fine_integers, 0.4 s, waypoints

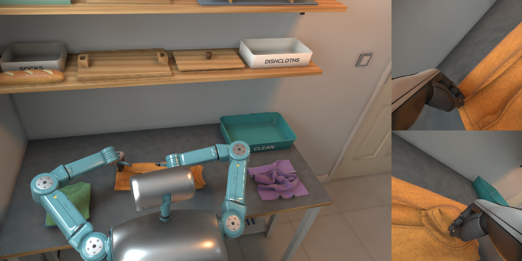R 544 -139 832, 0 0 -100, 75 -66 0, 0, tips 14 43 124, 21 49 125, 3 48 126. L 648 155 825, 0 0 -100, -98 18 0, 0, tips 14 -42 124, 22 -50 125, 7 -50 125. Base. Camera -403 88 1950, 74 -22 -64, -23 -97 7
54366,-13930,83169,28599,12939,-18,0,1353,4255,12416,2107,4907,12520,307,4808,12644,64827,15467,82455,20123,-24086,51,0,1416,-4151,12427,2197,-4995,12526,685,-5026,12473,0,0,0

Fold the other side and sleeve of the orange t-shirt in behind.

54368,-13930,83165,28604,12922,-21,0,1899,7449,10751,1883,2807,11398,530,3650,11896,64603,15494,82455,20232,-23990,30,0,1948,-7352,10779,1863,-2922,11462,512,-3925,11854,24,-3,1
